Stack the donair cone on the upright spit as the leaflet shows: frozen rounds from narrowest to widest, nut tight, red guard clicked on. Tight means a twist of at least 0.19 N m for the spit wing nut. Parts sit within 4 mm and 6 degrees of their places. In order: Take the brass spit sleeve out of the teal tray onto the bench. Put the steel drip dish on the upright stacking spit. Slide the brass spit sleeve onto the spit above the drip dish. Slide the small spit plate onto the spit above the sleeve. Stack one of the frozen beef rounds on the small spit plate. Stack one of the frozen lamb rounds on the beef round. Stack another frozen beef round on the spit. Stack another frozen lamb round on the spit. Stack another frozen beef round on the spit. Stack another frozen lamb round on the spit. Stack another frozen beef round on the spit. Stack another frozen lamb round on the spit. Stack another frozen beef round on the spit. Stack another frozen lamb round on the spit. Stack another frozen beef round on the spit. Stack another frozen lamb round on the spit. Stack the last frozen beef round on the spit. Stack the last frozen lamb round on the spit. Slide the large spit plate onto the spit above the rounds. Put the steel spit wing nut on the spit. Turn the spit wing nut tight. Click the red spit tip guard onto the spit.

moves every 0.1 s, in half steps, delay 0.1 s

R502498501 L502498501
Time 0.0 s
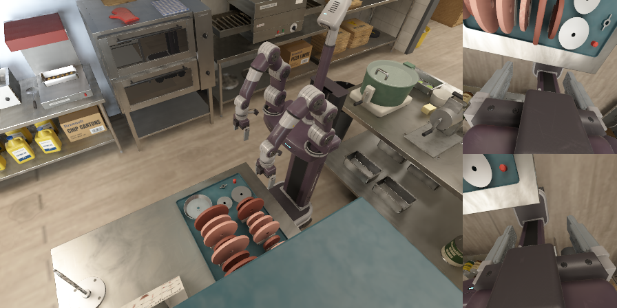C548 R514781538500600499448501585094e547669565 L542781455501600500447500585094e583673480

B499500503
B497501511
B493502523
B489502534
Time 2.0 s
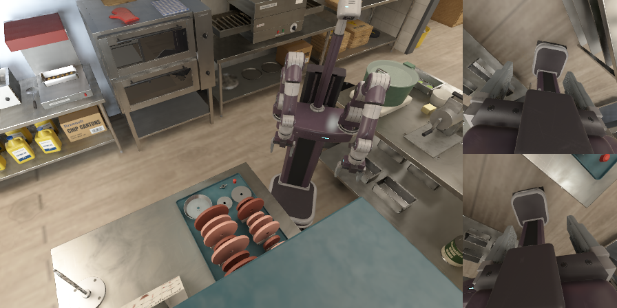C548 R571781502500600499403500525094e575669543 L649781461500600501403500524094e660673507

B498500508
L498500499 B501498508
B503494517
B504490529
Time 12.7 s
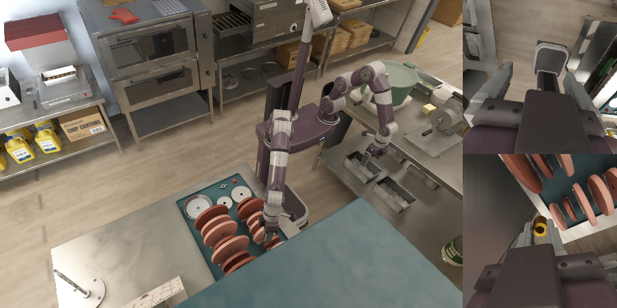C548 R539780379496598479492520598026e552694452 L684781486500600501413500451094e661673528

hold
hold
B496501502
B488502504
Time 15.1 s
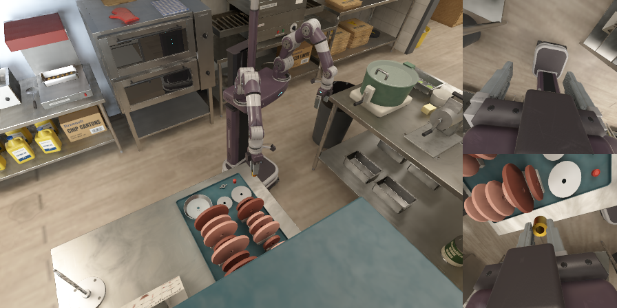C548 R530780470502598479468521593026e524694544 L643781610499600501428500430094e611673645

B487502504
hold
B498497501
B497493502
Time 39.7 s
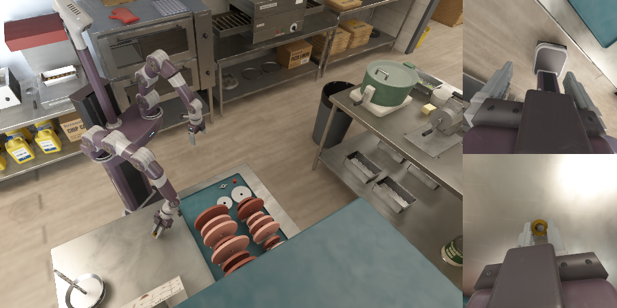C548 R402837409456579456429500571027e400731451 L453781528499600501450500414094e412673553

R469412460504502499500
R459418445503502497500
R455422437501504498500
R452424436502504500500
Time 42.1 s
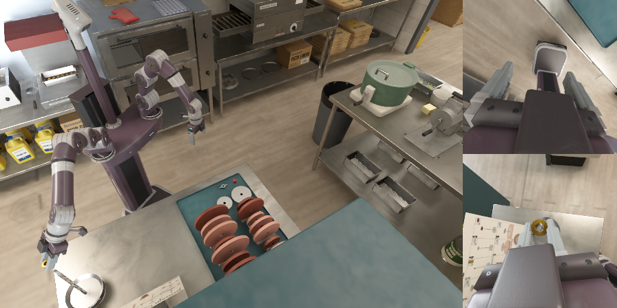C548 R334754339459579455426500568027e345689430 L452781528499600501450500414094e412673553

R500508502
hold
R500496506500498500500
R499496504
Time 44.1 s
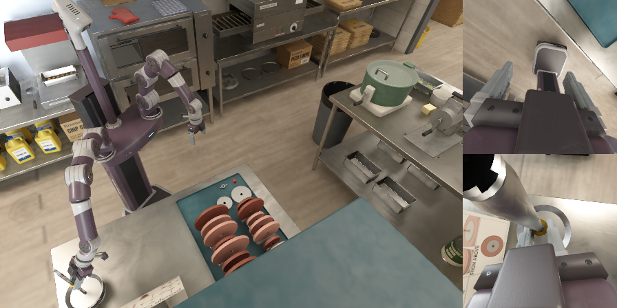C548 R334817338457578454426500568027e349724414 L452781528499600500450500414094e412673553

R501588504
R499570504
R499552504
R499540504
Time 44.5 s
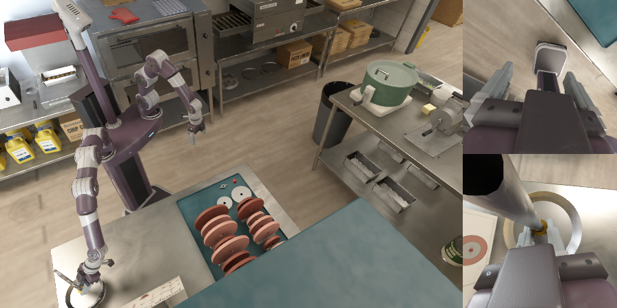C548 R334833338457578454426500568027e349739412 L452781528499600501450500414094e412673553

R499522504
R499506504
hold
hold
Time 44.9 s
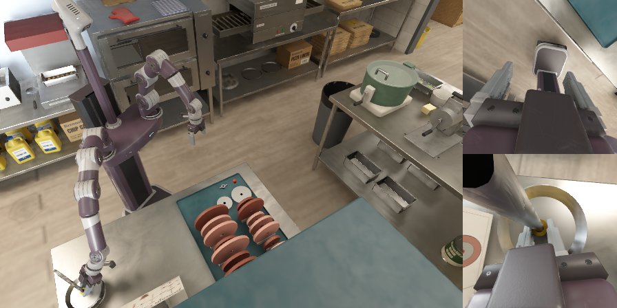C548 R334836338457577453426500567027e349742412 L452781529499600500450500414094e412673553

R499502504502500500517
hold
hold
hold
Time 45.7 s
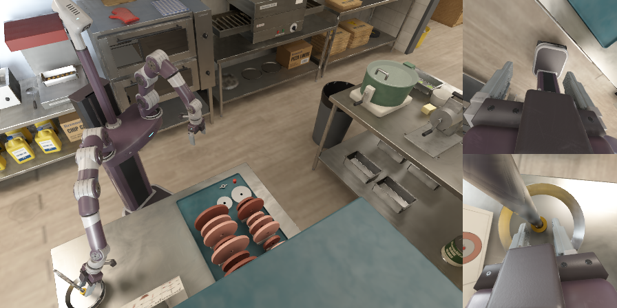C548 R336832340458578453426500567053e351737413 L452781528499600501450500414094e412673553

R537420540500498500540
R548420543496488499512
R557426543489478499500
R563432544485472500500e527422541 Le500502500
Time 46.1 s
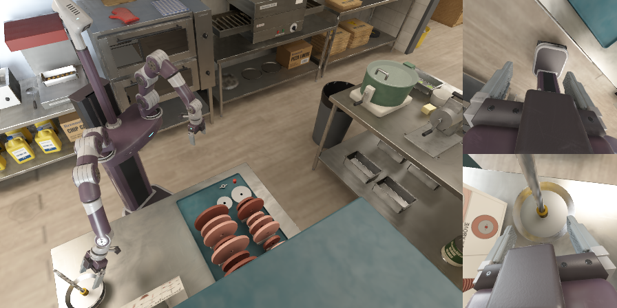C548 R346816349463575446420504560094e355718420 L452781528499600501450500414094e412673553

R567436545483470498500
R569440544483468496500
R570442546483468496500
R572444548484466496500
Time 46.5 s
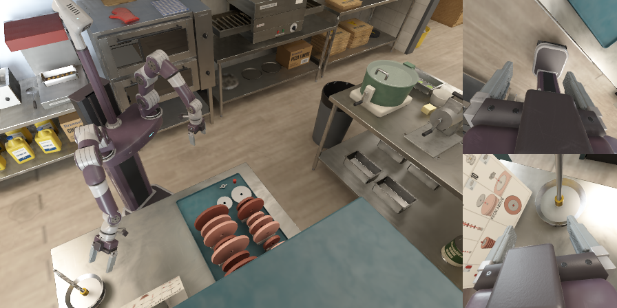C548 R359805358476569431410511542094e359707427 L452781528499600501450500414094e412673553

R573448549486466495500
R575452549488466495500
R575456551490464494500
R577460552492464494500
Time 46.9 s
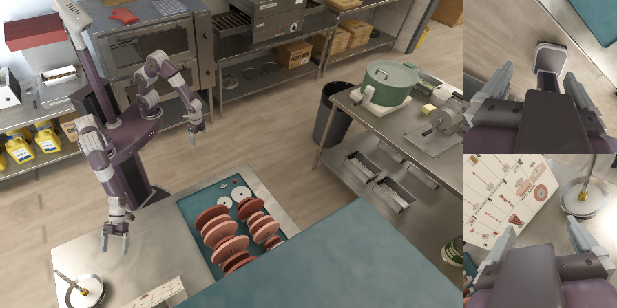C548 R377793370500561421402517513094e362696441 L452781528499600501450500414094e412673553

R578464554492464492500
R578466556494462491500
R579470558496462493500
R579476558497462495500
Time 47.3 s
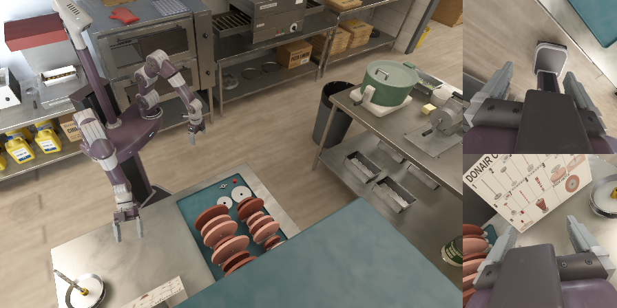C548 R392787380522557421403522489094e363692448 L452781528499600501450500414094e412673553

R579480560499460496500
R582484562501460496500
R582488562501462496500
R580494564502462500500
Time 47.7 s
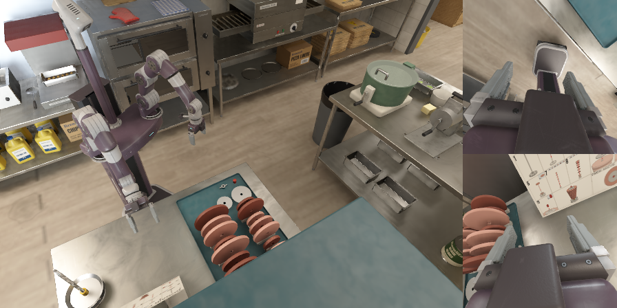C548 R409783393545555429411524462094e364689454 L452781529499600501450500414094e412673553

R581498566504460501500
R581504566504460501500
R579510566505462503500
R577514567503462505500
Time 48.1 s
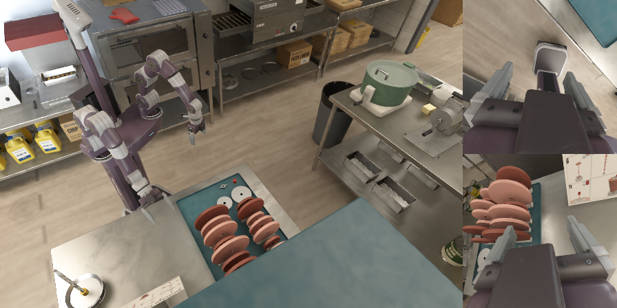C548 R427784407561557446424524439094e368689458 L452781529499600501450500414094e412673553

R572518564503464505500
R565520560503468505500
R560522555501470506500
R565528560500468508500
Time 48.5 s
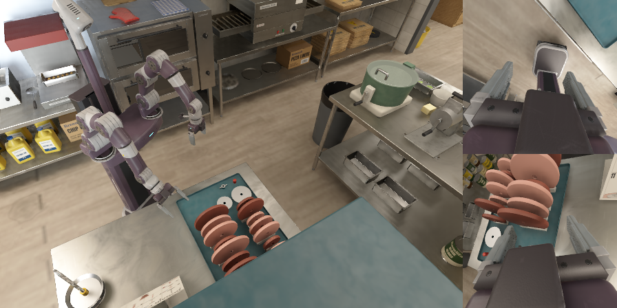C548 R442788420570562463440522423094e374692460 L453781529499600501450500414094e412673553

R573536566501466510500
R577544567499466513500
R575550567497466513500
R573552566497466511500
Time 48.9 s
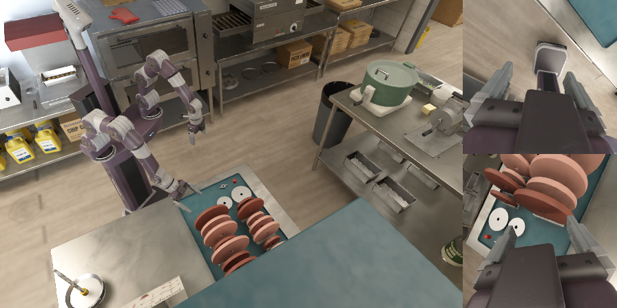C548 R460799435570569482461516409094e387701462 L453781529499600501450500414094e412673553

R568554563495468512500
R565558562492472510500
R565560560492474510500
R564564558492474508500
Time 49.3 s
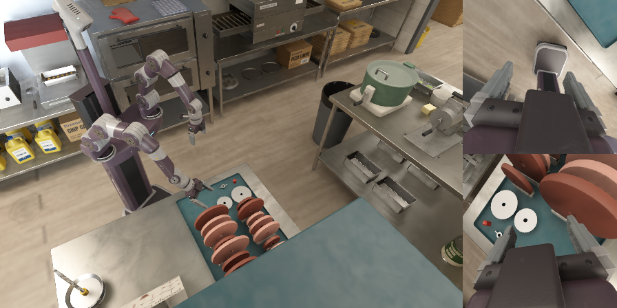C548 R476812448567574493480508402094e399713466 L453781529499600500450500414094e412673553

R563566554490474509500
R559568551490476509500
R553568546491480506500
R537564530495488503500
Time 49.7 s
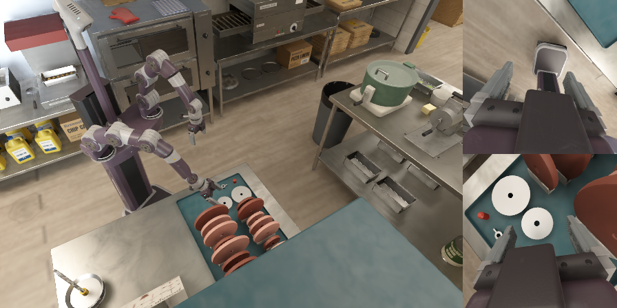C548 R489827459562579499497501400094e409730471 L453781529499600500450500414094e412673553

R521554511
R509532502
hold
R500498500
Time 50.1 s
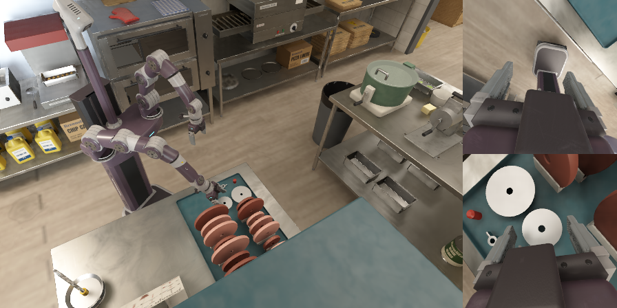C548 R492835460561579499499500400094e411739472 L453781529499600500450500414094e412673553

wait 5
R496498499
hold
hold
hold
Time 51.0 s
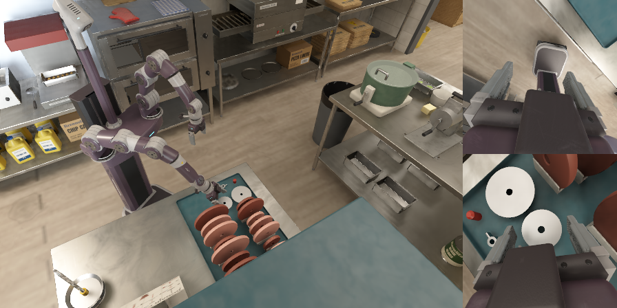C548 R492835460562579499499500400094e411739471 L453781529499600500450500414094e412673553

R495512503500498500500
R495524503
R499526502
R500524502
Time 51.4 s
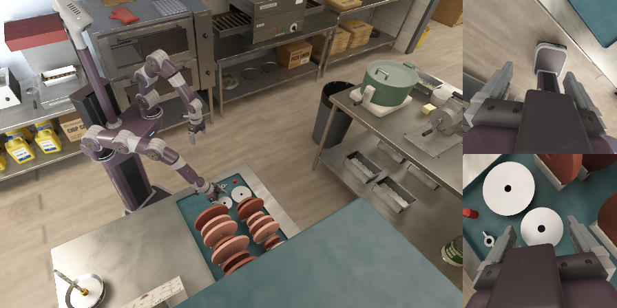C548 R492838461562579500500500400094e411742471 L453781529499600500450500414094e412673553

R502522501
R502522500
R502512500
hold
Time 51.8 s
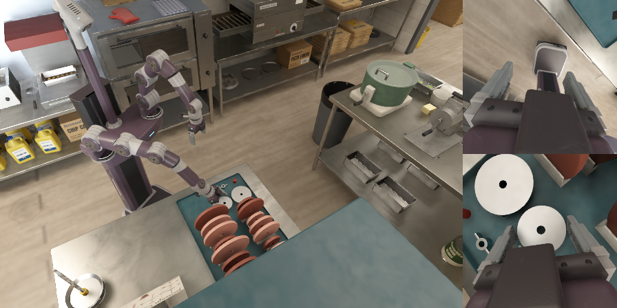C548 R493844461561579500500500400094e411749472 L453781529499600500450500414094e412673553

hold
R496496501500500498460
R496498501500500498460
R498498500500500500460
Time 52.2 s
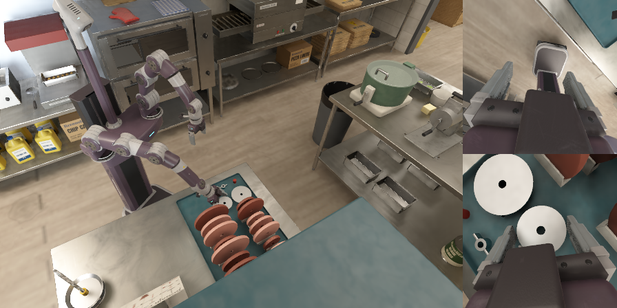C548 R493844461562578500500500400086e411749472 L453781529499600500450500414094e412673553

R496498501500500500490
R496492501500500500490
R496460499500500500490
R498424499
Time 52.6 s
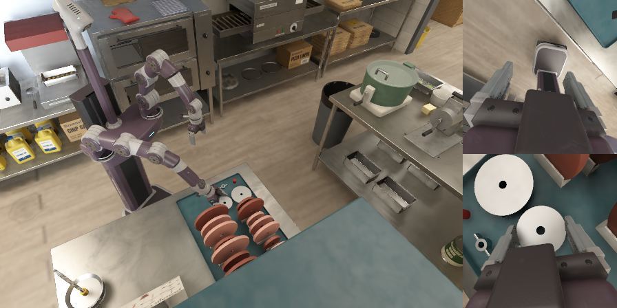C548 R494841461562578500500500400086e411746472 L453781529499600500450500414094e412673553

R494402501
R492392502
R492388500
R488390493
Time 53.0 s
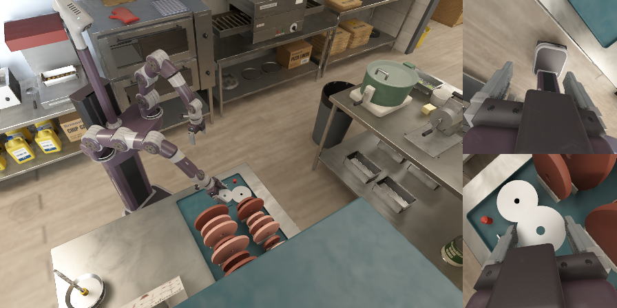C548 R494821461562578500500499400086e410730472 L453781529499600500450500414094e412673553

R475400473502502500500
R461412452504506499500
R451424438503508497500
R445432430501510498500
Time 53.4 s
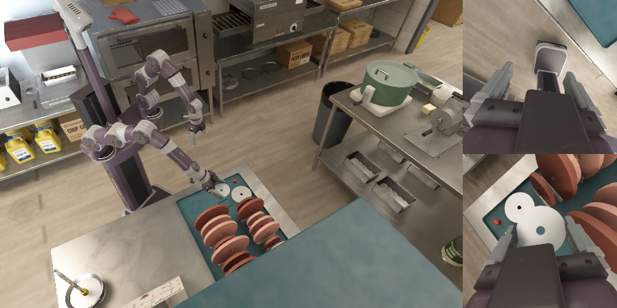C548 R489800453563577499497501400086e404711469 L453781529499600500450500414094e412673553

R442436426501510498500
R441438424501510498500
R439440425501510498500
R437442425501510498500
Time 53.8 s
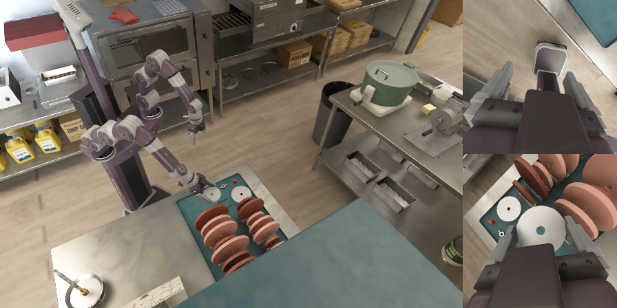C548 R475785435565576495489503401086e392695460 L453781529499600500450500414094e412673553

R435444426501512498500
R434446426500512498500
R432448427500512500500
R430448427500512500500
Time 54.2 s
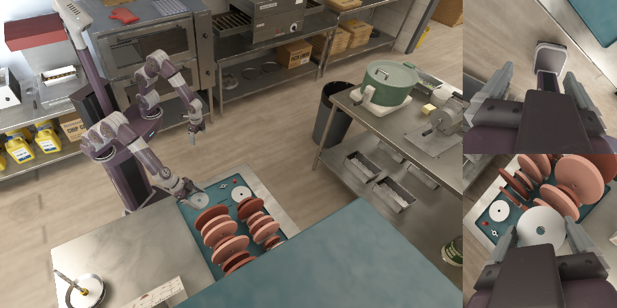C548 R461774418566575490481503402086e380686455 L453781529499600500450500414094e412673553

R428452428500514500500
R426454428500514498500
R423456427500514498500
R422458429500514500500
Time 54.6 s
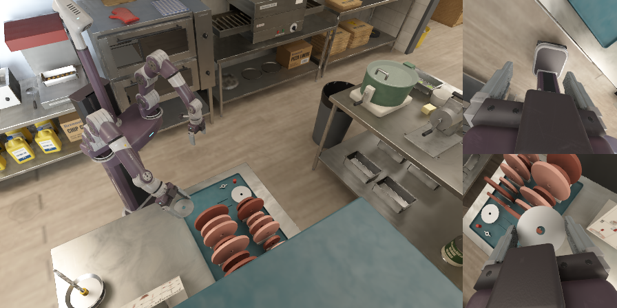C548 R448765404566574484473504404086e372682453 L453781529499600500450500414094e412673553

R418462430500514500500
R416464431500514500500
R415466433500516500500
R415468433499516502500
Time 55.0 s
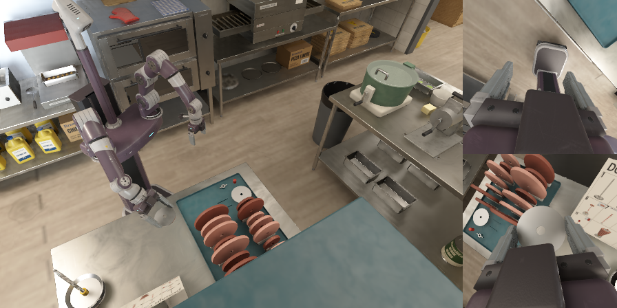C548 R428756387564573477461504408086e359677449 L452781528499600500450500414094e412673553

R411472434499516502500
R409474437498516500500
R408476439500514500500
R406480440500514502500
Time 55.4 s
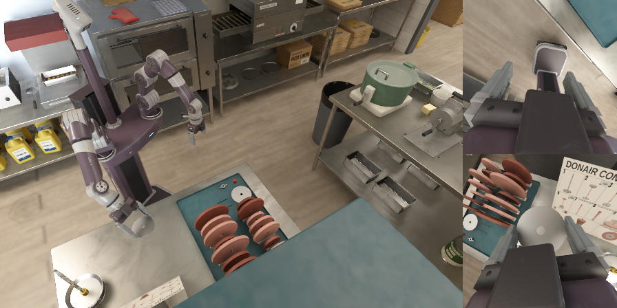C548 R409751373561574470452504412086e351676446 L452781528499600500450500414094e412673553

R402484441499516502500
R401486443499516502500
R402488447499514504500
R400492449499514504500
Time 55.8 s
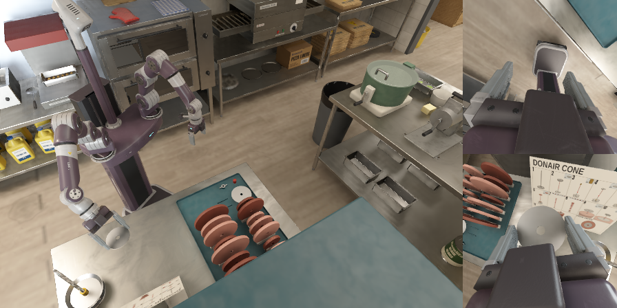C548 R388748360556575464443503418086e343677442 L452781528499600500450500414094e412673553

R399496452500516502500
R397498452500514502500
R396504457501514504500
R396506459499514504500
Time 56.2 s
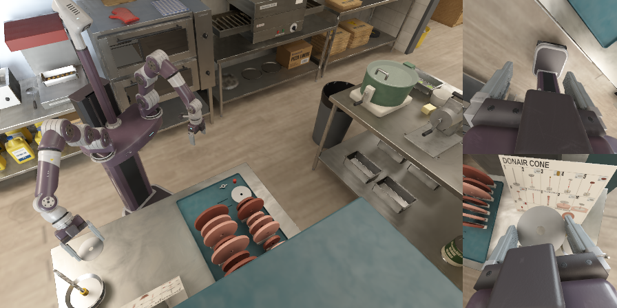C548 R366748349551576459435503424086e334681437 L452781528499600500450500414094e412673553

R397510460499514504500
R395512463501512504500
R396518465501512506500
R405524469501512506500
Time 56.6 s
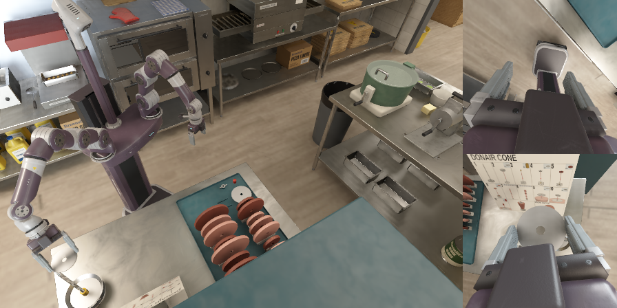C548 R344752340544578456428501430086e325687431 L452781528499600500450500414094e412673553

R440538482
R474548494
R492532502498502500500
hold
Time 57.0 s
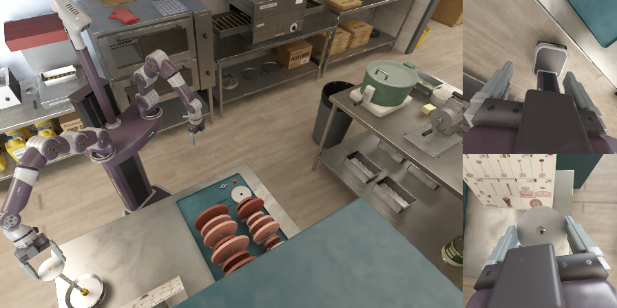C548 R335760337542578454426501433086e322692427 L452781528499600501450500414094e412673553

R499496504
hold
hold
hold
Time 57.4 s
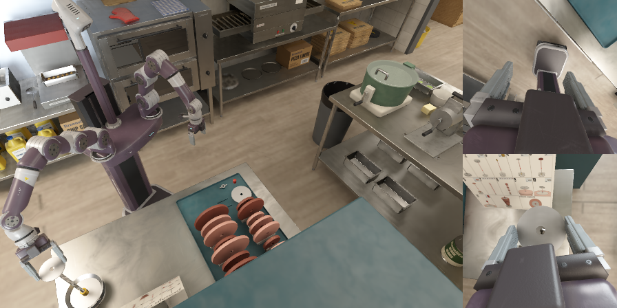C548 R335760337542578454426500433086e322692427 L452781528499600501450500414094e412673553

R501496504
R503496505
hold
R499496504
